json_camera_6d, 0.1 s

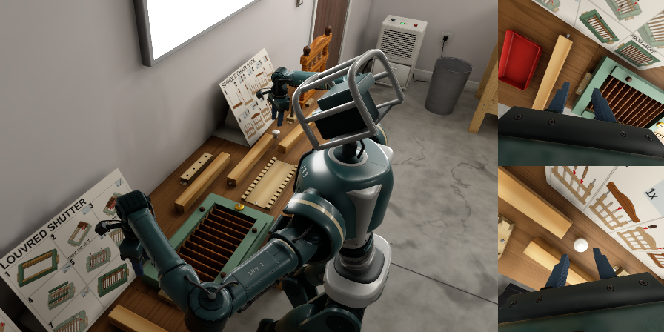R 121 -198 1825, -3 78 63, -39 -59 71, 45. L -274 253 1093, -3 78 63, 22 -61 76, 43. Base. Camera 1075, 3 -78 -63
{"right": {"position": [0.121, -0.198, 1.825], "rotation": [-0.921, 0.225, -0.317, -0.388, -0.588, 0.709], "gripper": 0.045}, "left": {"position": [-0.274, 0.253, 1.093], "rotation": [-0.976, -0.161, 0.147, 0.216, -0.608, 0.764], "gripper": 0.043}, "base": [0.000, 0.000, 0.000]}

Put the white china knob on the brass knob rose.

{"right": {"position": [0.121, -0.196, 1.827], "rotation": [-0.925, 0.218, -0.310, -0.378, -0.592, 0.712], "gripper": 0.045}, "left": {"position": [-0.274, 0.253, 1.093], "rotation": [-0.976, -0.161, 0.147, 0.216, -0.607, 0.765], "gripper": 0.043}, "base": [0.000, 0.000, 0.000]}
